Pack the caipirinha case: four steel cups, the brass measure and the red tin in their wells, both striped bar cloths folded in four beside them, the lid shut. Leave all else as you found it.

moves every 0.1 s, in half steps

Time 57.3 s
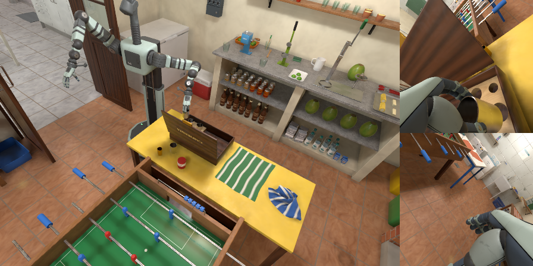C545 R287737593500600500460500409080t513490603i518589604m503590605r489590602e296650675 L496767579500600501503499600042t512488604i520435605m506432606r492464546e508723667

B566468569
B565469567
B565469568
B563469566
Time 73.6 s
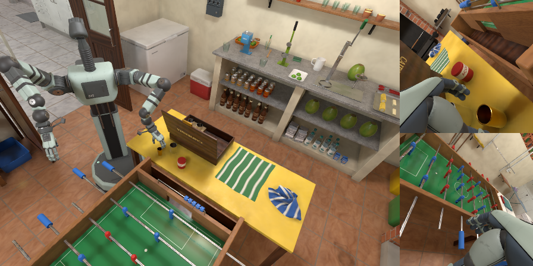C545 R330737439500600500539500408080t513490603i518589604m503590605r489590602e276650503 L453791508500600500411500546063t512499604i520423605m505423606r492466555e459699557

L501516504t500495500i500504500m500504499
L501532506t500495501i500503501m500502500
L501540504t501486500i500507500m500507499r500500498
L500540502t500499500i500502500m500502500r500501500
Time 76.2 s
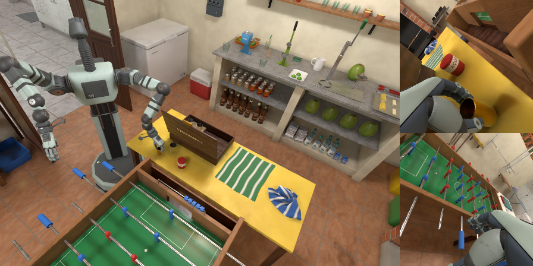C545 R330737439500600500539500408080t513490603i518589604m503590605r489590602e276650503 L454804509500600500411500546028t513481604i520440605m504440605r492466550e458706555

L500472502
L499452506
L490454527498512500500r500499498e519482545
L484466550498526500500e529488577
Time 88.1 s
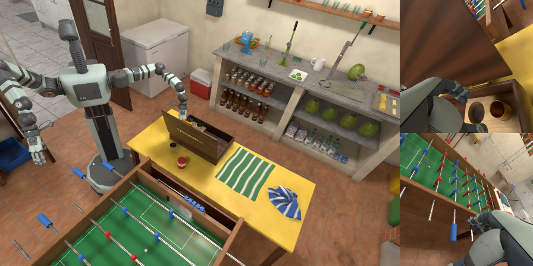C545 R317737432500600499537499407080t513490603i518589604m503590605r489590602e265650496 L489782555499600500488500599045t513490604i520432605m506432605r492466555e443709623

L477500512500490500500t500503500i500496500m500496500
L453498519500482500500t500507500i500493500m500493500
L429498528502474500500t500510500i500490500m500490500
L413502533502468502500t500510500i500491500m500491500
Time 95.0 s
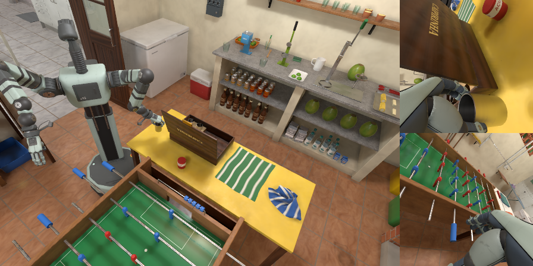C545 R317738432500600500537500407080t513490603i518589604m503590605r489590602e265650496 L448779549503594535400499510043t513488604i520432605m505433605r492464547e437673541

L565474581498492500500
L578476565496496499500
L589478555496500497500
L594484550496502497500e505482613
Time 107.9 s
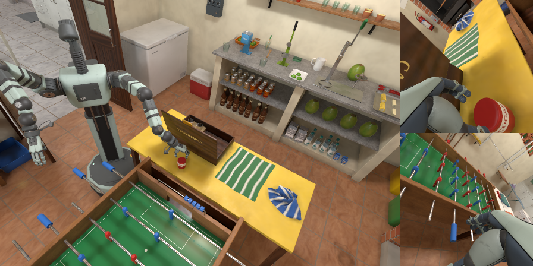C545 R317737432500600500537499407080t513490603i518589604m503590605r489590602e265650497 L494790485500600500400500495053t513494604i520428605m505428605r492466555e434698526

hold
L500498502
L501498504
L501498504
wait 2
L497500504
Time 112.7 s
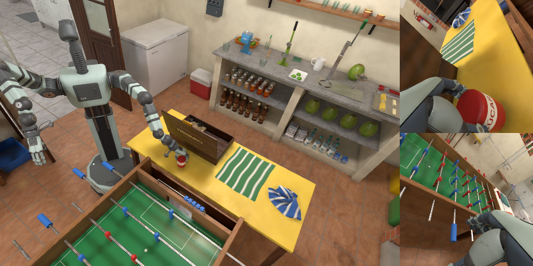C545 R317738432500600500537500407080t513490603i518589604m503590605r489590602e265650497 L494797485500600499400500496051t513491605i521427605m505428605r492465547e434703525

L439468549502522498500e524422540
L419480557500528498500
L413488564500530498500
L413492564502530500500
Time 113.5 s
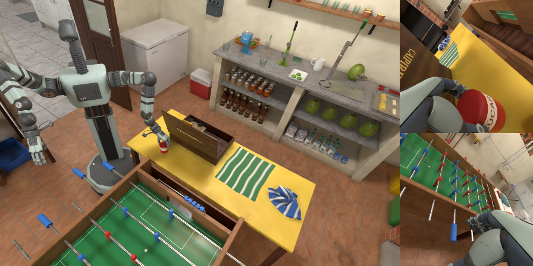C545 R317738432500600500537500407080t513490603i518589604m503590605r489590602e265650496 L459792510503600500408503539051t513491605i520427605m505428605r491464547e439679540

L426492570500536502500
L441492569500536502500
L453490568502534502500
L467490561501532504500e540502614
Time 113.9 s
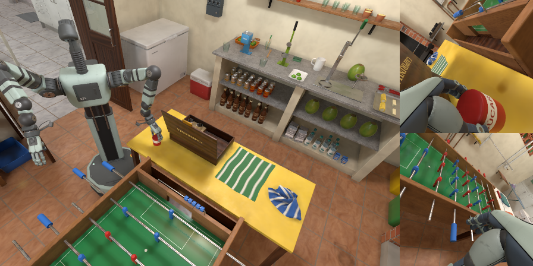C545 R317738432500600500537500407080t513490603i518589604m503590605r489590602e265650496 L446790525502600499422502563051t513491605i520427605m505428605r491464547e446676556

L478490557499532504500e528504610
L491488555499534504500e512502599
L500484557500536502500e501492586
L509480563500536502500e488478547
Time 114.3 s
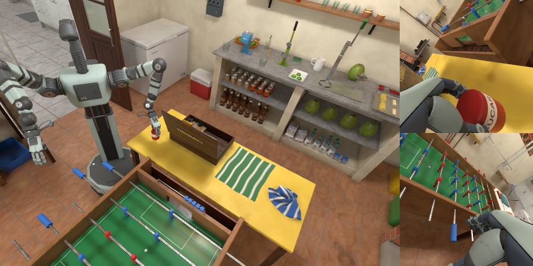C545 R317737432500600500537499407080t513490603i518589604m503590605r489590602e265650496 L443788538499600499440500580051t513491605i520427605m505428605r491464547e450675579

L516474569500536502500e481466504
L528464571500534498500e479462475
L539454576499532496500e481468465
L554452566499524496500e482474478
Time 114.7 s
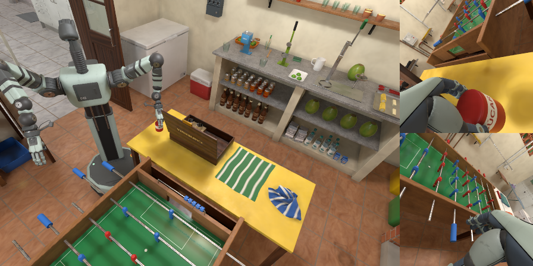C545 R317737432500600500537500407080t513490603i518589604m503590605r489590602e265650496 L450780554499600499464501593051t513491605i520427605m505428605r491464547e445668576

L569456549499514496500
L583468523499500496500
L595484495500488498500
L596498471502480500500
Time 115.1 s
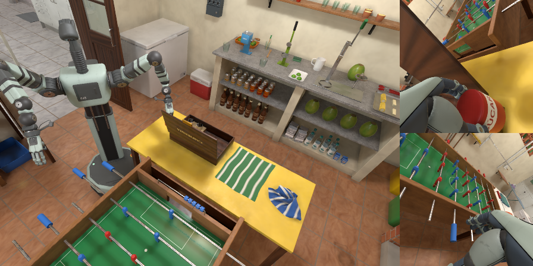C545 R317737432500600499537499407080t513490603i518589604m503590605r489590602e265650496 L468774559502600499466502594051t513491605i520427605m505428605r491464547e444665575

L593506456502474500500
L588510451500472502500
L584512450500472502500
L582514452500472500500
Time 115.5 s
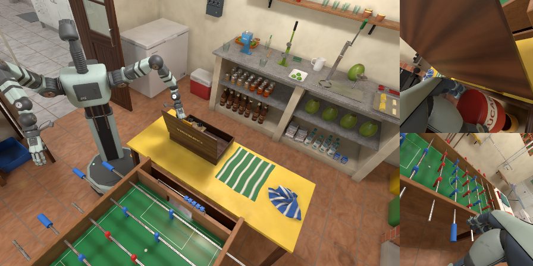C545 R317738432500600500537500407080t513490603i518589604m503590605r489590602e265650496 L489777548500600500448500585051t513491605i520427605m505428605r491464547e446669571

L580516451500472500500
L559526463500480500500
L528540481500490500500
L509546496t503470493i498516499
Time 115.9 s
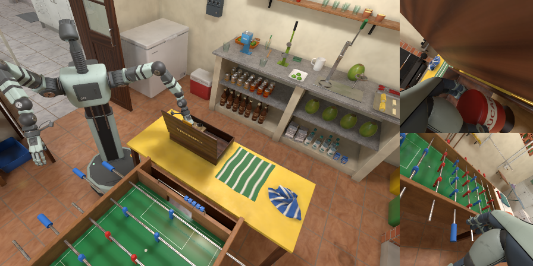C545 R317738432500600500537500407080t513490603i518589604m503590605r489590602e265650496 L502783540499600500435499576051t513491605i520427605m505428605r491464547e450678568

L500540502
L495526503
L496508501
hold
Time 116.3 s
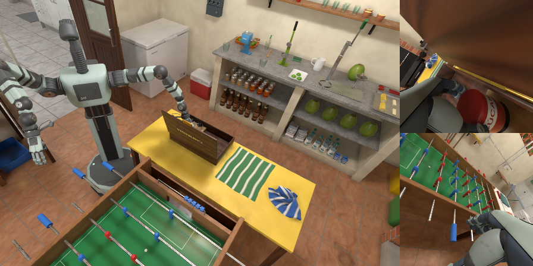C545 R317737432500600499537499407080t513490603i518589604m503590605r489590602e265650496 L503790541499600500435500576051t514491605i520427606m505428605r491464547e452683568

hold
Lt502471494i498516499m500515497
hold
Lt501472494i498515499
L498498502
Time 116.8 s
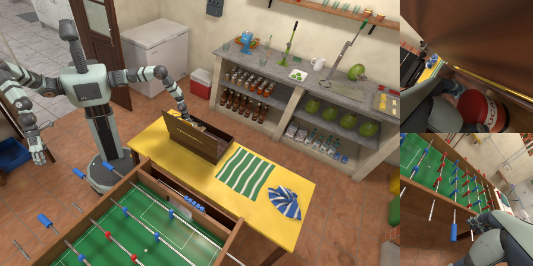C545 R317737432500600500537500407080t513490603i518589604m503590605r489590602e265650496 L503790540499600500435500576051t514491605i520427605m505428605r491464547e452683568

L498502500
L496504499
L496506501t501473495m501514498
L498508502
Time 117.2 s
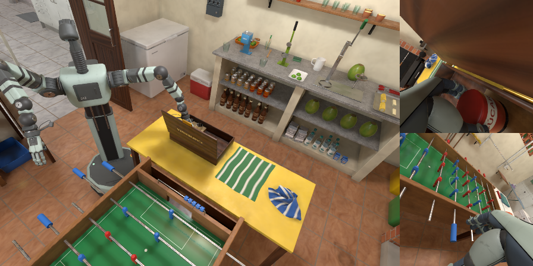C545 R317738432500600500537500407080t513490603i518589604m503590605r489590602e265650496 L503792540499600500435500576051t514491605i520427605m505428605r491464547e453685568

L498508502
L498508502m500514497
L498508500t501472494
L496508499
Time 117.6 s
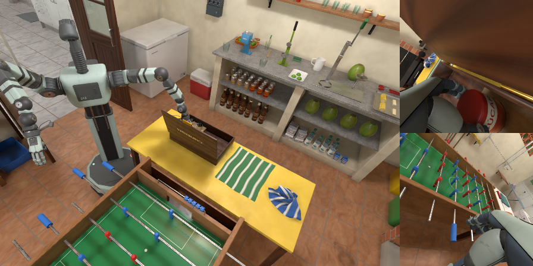C545 R317737432500600500537500407080t513490603i518589604m503590605r489590602e265650496 L503795540499600500435500576051t513491605i520427606m505428605r491464547e453687568

L496508501
L498506502
L498506502
L498508502
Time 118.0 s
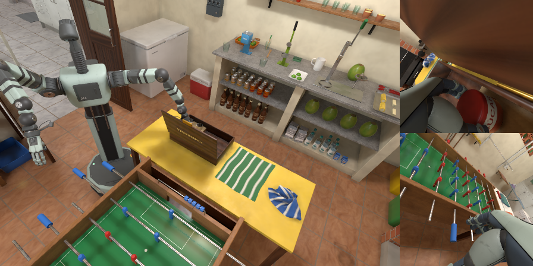C545 R317737432500600500537499407080t513490603i518589604m503590605r489590602e265650496 L503797540499600500435500576051t513491605i520427606m505428605r491464547e454689568

L498508502
L498508502
L496508501
L496508501
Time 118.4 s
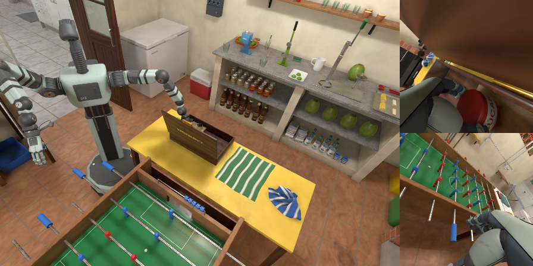C545 R317737432500600500537500407080t513490603i518589604m503590605r489590602e265650496 L503799540500600500435500576051t513491605i520427606m505428605r491464547e454691568

L498508502
L498506502
L496506499
L496504499
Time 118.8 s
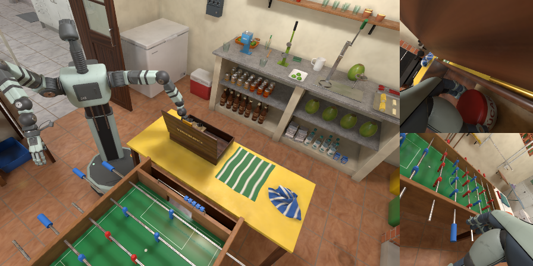C545 R317737432500600499537499407080t513490603i518589604m503590605r489590602e265650496 L503801540500600500435500576051t513492605i520427606m505428605r491464547e455693568

L498496502t500471494m500514497
hold
hold
hold
hold
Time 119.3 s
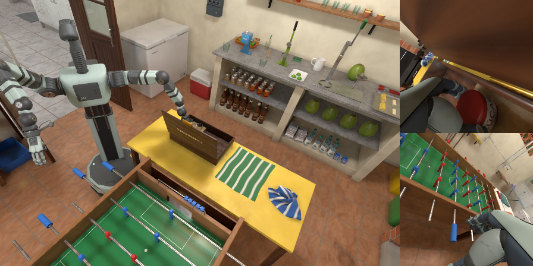C545 R317737432500600500537500407080t513490603i518589604m503590605r489590602e265650496 L503801540500600500435500576051t512491605i520427606m505428605r491464547e455693568

hold
L498498502t502477496i499512499m501512498
Lt501491499i500505500m500505499
Lt500501500i500499500m500499500
hold
Li499499500m500499500
Lt500499500i500499500m500499500
Lt500502500i500497500m500497500
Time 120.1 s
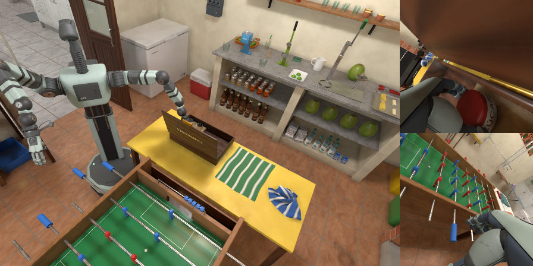C545 R317737432500600500537499407080t513490603i518589604m503590605r489590602e265650496 L503801540500600500435500576056t511494604i520425605m505426605r491464547e455693569

Lt500507500i500493500m500493500r500501502
Lt501512499i500492500m500491500r500501504
Lt501508500i500493500m500494500r500501504
Lt501503500i500498500m500498500r501501505
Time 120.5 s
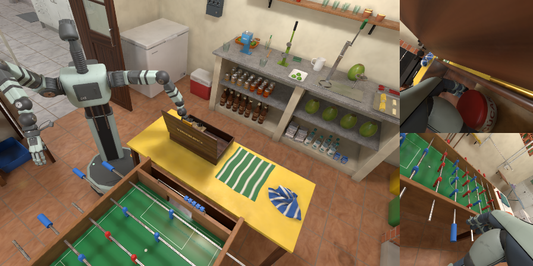C545 R317737432500600500537500407080t513490603i518589604m503590605r489590602e265650496 L503801540500600500435500576075t512504604i520416605m505417605r491465550e455693569

Li500501500m500501500r501501505
L496494501i500502500
L498474502t500499500i500502500
L500452502r500500501
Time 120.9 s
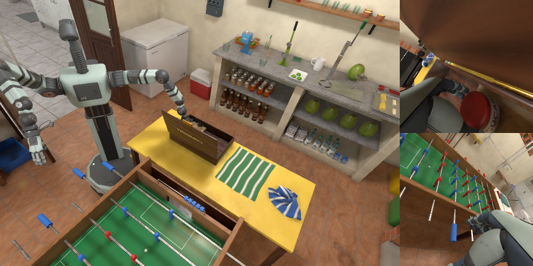C545 R317737432500600500537500407080t513490603i518589604m503590605r489590602e265650496 L503798540500600500435500576072t512503604i520418606m505418605r492466555e454691568

L502434502500502500500
L506422501500504500500
L508434502500504500500
L508454500500504500500
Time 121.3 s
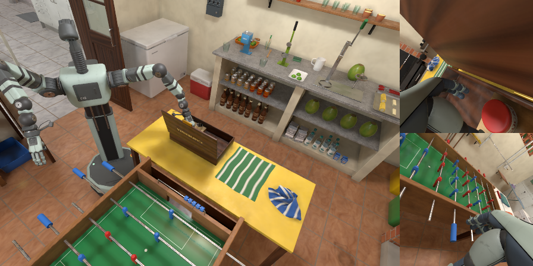C545 R317737432500600500537499407080t513490603i518589604m503590605r489590602e265650496 L504784540500600500437500578071t513503604i520419606m505418605r492466555e451680568

L506476499
hold
hold
hold
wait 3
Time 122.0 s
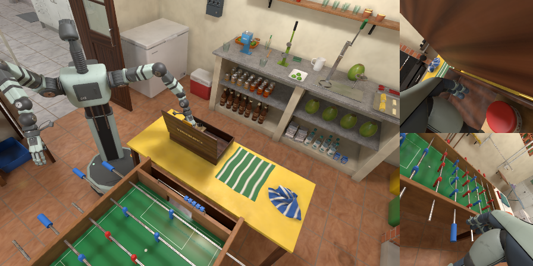C545 R317737432500600500537499407080t513490603i518589604m503590605r489590602e265650496 L505782540499600500438500578071t513503604i520419606m505418605r492466555e450679568

L496498499
hold
hold
hold
B499501499
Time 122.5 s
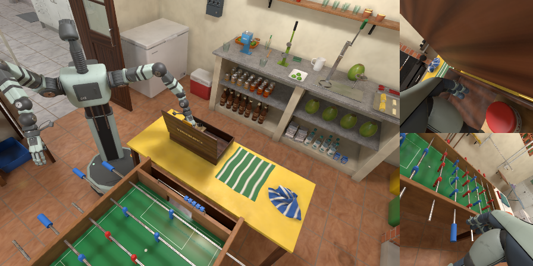C545 R317737432500600500537500407080t513490603i518589604m503590605r489590602e265650496 L505782540499600500438500578071t513503604i520419606m505418605r492466555e450679568

B497503498
B493506495
B488510492
B483515489
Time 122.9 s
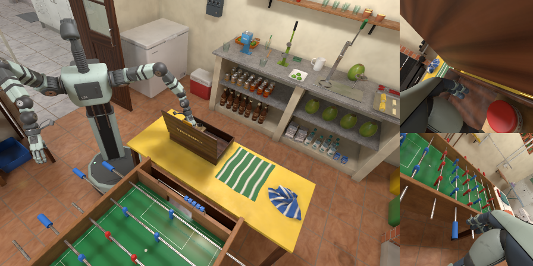C545 R316738436500600500535500406080t513490603i518589604m503590605r489590602e265650501 L506782541500600500439500579071t513503604i520419606m505418605r492466555e452679570

B480518486
B476521483
B473524481
B469528478
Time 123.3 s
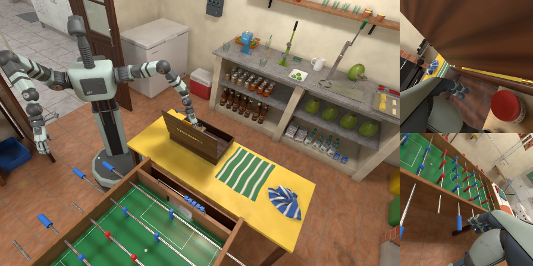C545 R314738452500600500530500404080t513490603i518589604m503590605r489590602e266650517 L509782545499600500444500583071t513503604i520419606m505418605r492466555e456679577

B466531476
L499498504 B463534474
B461537472
B458539470
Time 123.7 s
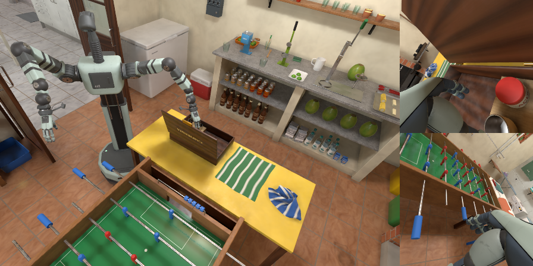C545 R312737475500600499522499402080t513490603i518589604m503590605r489590602e270650543 L514782552499600500451500587071t513503604i520419606m505418605r492466555e464679587

B456541468
B453543467
B451545465
B450546464
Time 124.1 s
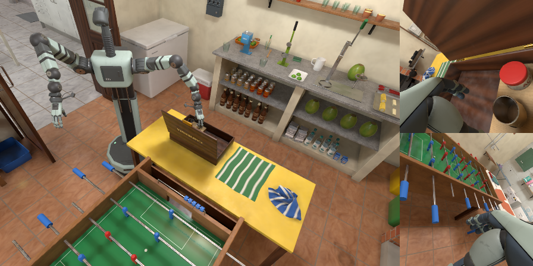C545 R312738503500600500511500401080t513490603i518589604m503590605r489590602e278650575 L522782558499600500460500592071t513503604i520419606m505418605r492466555e475679598

B450547464
B448549463
B448549463
B448549462
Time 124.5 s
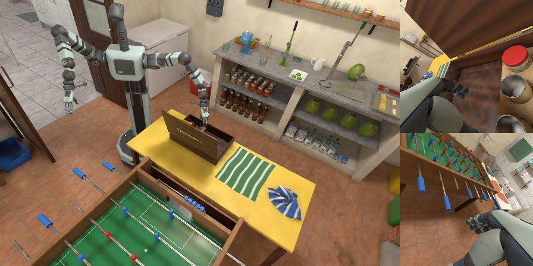C545 R317737535500600499500499400080t513490603i518589604m503590605r489590602e290650609 L531782565499600500471500596071t513503604i520419606m505418605r492466555e489679610

B447549462
B447549462
B447549462
B448548463
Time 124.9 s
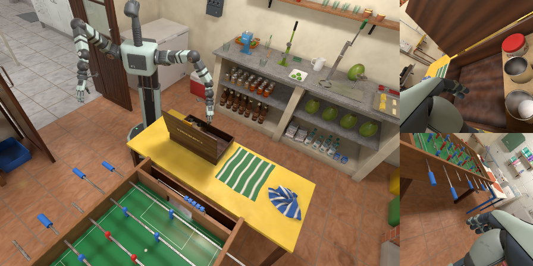C545 R324738566500600499488499401080t513490603i518589604m503590605r489590602e307650643 L541782571499600500483500599071t513503604i520419606m505418605r492466555e504679621

B451546465
B453544466
B453543466
B455541468
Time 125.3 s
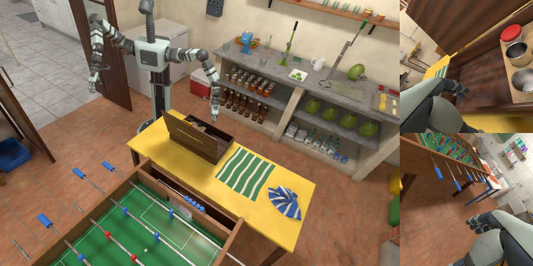C545 R335738593500600500477500403080t513490603i518589604m503590605r489590602e326650672 L550782575499600500493500600071t513503604i520419606m505418605r492466555e520679628

B458539470
B460537472
B463534474
B467530476
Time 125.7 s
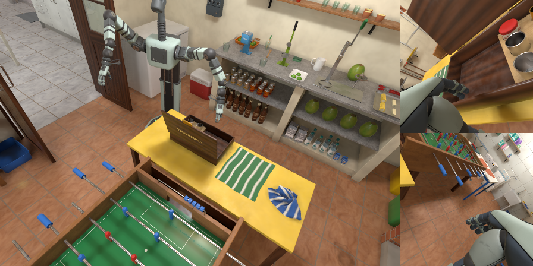C545 R345737614500600499469499405080t513490603i518589604m503590605r489590602e344650694 L559782578499600500502500600071t512503604i520419606m505418605r492466555e533679634

B470527478
B473524481
B476521484
B480518486
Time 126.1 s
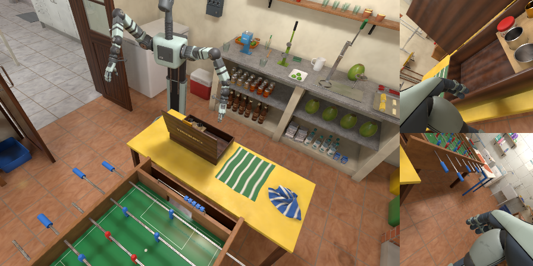C545 R353737627500600499464499407080t513490603i518589604m503590605r489590602e357650709 L564782579499600500508500600071t512503604i520419606m505418605r492466555e542679636

B484514489
B488511492
B493507495
B497503497
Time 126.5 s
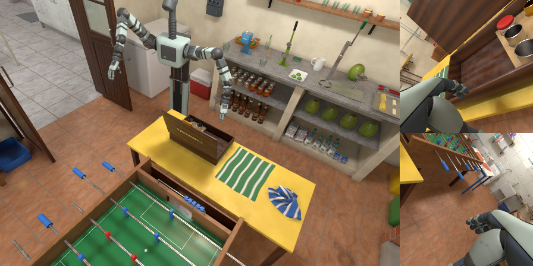C545 R356737633500600499462499408080t513490603i518589604m503590605r489590602e363650714 L566782580499600500510500600071t513503604i520419606m505418605r492466555e546679638

B499502499
B500504500
B501508499
B501513499
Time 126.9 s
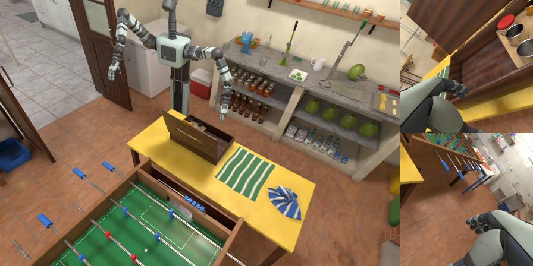C545 R357738632500600499461500408080t513490603i518589604m503590605r489590602e365650714 L567781578500600500510500599071t513503604i520419606m505418605r492466555e548679637

B500517499
B500521499
B501524498
B502527498
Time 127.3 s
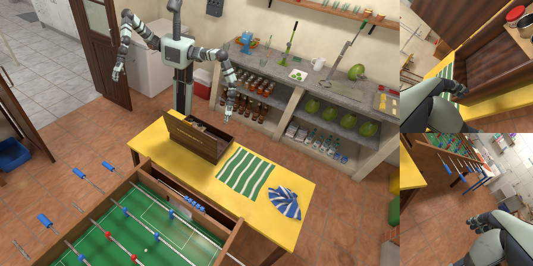C545 R367737628500600499461499408080t513490603i518589604m503590605r489590602e373650711 L576782574499600500510500599071t513503604i520419606m505418605r492466555e556679633

B502531498
B502535497
B502538497
B502541497
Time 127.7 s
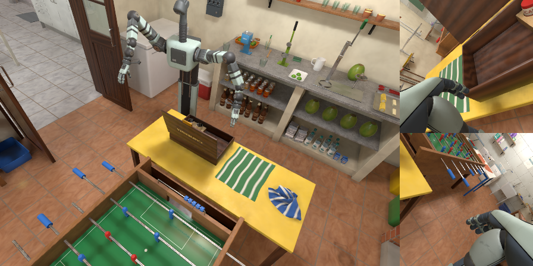C545 R380738622500600500460500408080t513490603i518589604m503590605r489590602e387650705 L589782566500600500511500599071t513503604i520419606m505418605r492466555e568679625

B502544497
B502548496
B502549496
B502551496
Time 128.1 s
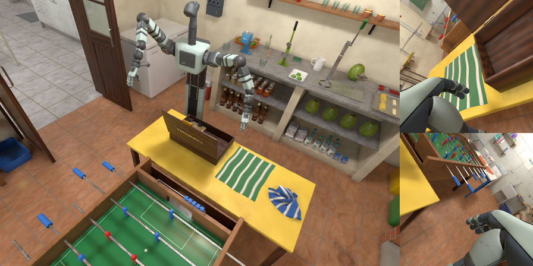C545 R398737614500600500459499409080t513490603i518589604m503590605r489590602e405650697 L607782555499600500512500599071t513503604i520419606m505418605r492466555e586679615

B502554496
B503556496
B503558496
B503560496
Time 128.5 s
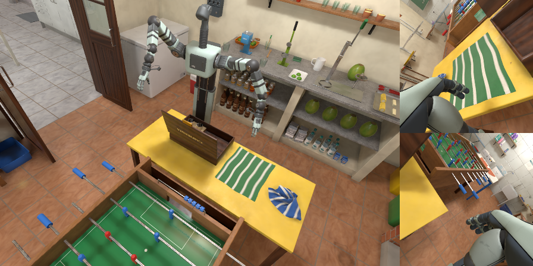C545 R420738604500600500458499409080t513490603i518589604m503590605r489590602e427650687 L627782542499600500514500599071t513503604i520419606m505418605r492466555e607679603

B503561495
B503562495
B503563495
B503565495
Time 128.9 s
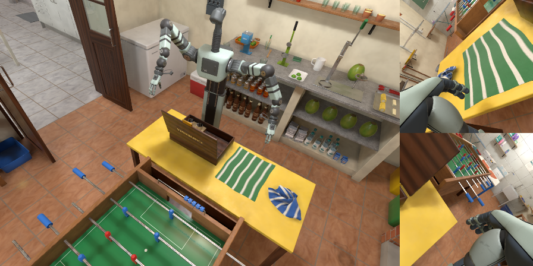C545 R443738592500600500456499410080t513490603i518589604m503590605r489590602e452650676 L650782528499600500515500599071t513503604i520419606m505418605r492466555e631679589

B503564495
B503564496
B503564496
B503564495
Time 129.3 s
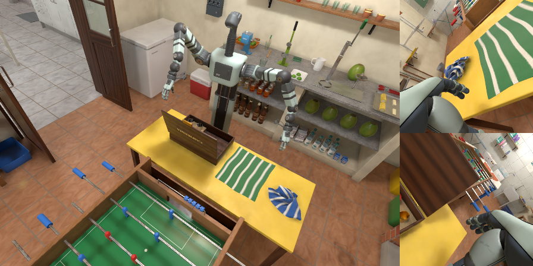C545 R467737580500600500455499411080t513490603i518589604m503590605r489590602e477650663 L673782513499600500517500599071t513503604i520419606m505418605r492466555e654679574

B504564495
B503563495
B503562495
B503561495
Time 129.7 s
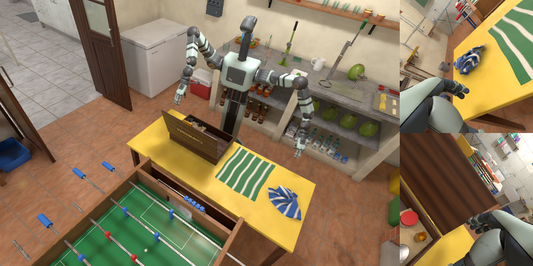C545 R490737568500600500454499411080t513490603i518589604m503590605r489590602e502650651 L695782497499600500518500598071t512503604i520419606m505418605r492466555e678679559

B503559496
B503558496
B503555496
B502554496
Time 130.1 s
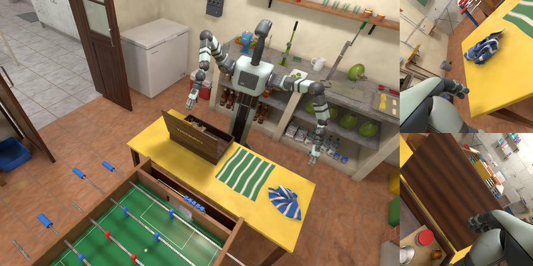C545 R511737556500600500453500412080t513490603i518589604m503590605r489590602e524650639 L715782483499600500519500598071t512503604i520419606m505418605r492466555e698679545

B502551496
B502549496
B502545497
B502543497
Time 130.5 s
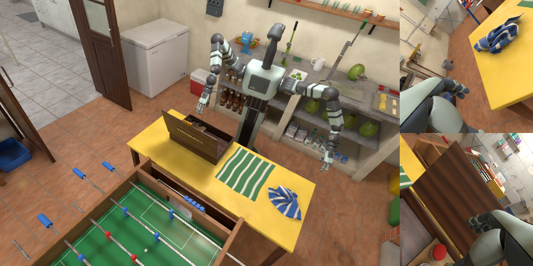C545 R529737547500600500452499412080t513490603i518589604m503590605r489590602e543650629 L732782472499600500520500598071t513503604i520419606m505418605r492466555e716679533

B502540497
B502536497
B502532497
B502529498
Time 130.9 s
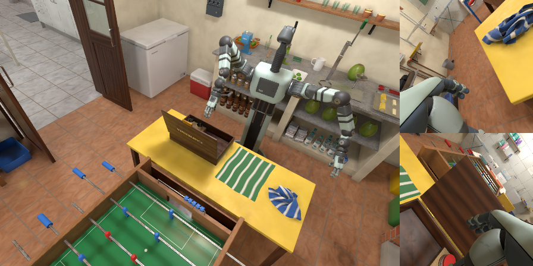C545 R541737540500600500451500413080t513490603i518589604m503590605r489590602e556650622 L743782462499600500521500598071t513503604i520419606m505418605r492466555e729679523

B501526498
B501522498
B501519499
B500515499
